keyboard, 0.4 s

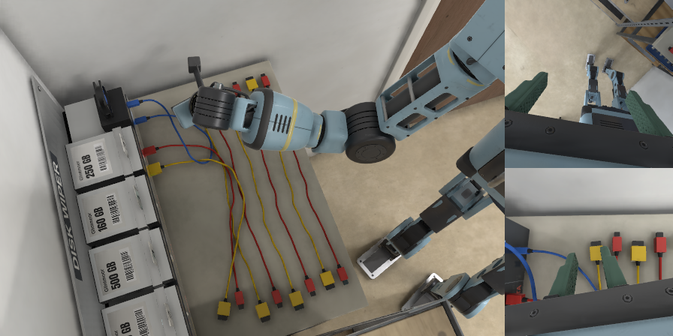R -135 964 522, -30 81 49, 85 0 53, 33. L 472 645 -75, 0 100 0, -66 0 75, 110. Camera 1030, 0 93 36, 100 0 0

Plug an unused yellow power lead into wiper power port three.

R> d9 f17 e6
